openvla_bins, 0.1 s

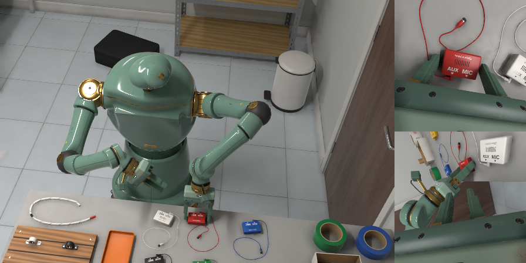R -129 205 1764, 80 56 21, -52 48 70, 26. L 0 319 1806, -8 91 41, -100 -9 1, 76. Camera 1533, 5 -70 -71

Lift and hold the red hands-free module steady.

128 128 128 128 128 128 60 128 128 128 128 128 128 176
